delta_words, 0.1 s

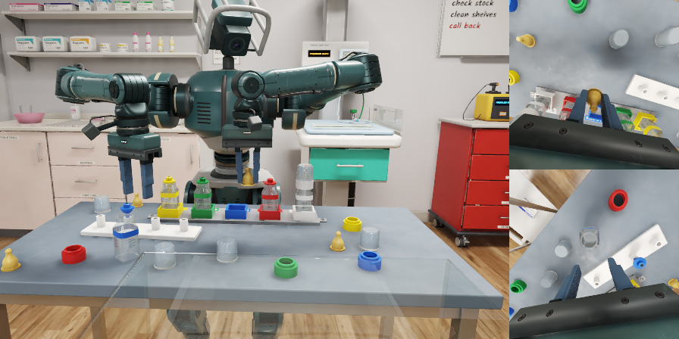R -245 216 749, 1 100 1, -84 0 54, 50. L -14 208 831, 1 100 0, -100 1 3, 25. Base. Camera 354, 0 22 98, 100 -1 0

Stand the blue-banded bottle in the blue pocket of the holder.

R left 14 down 10 near 29 tipnear 1 cw 6 L left 47 up 3 away 46 tipaway 0 close 6 B500500500
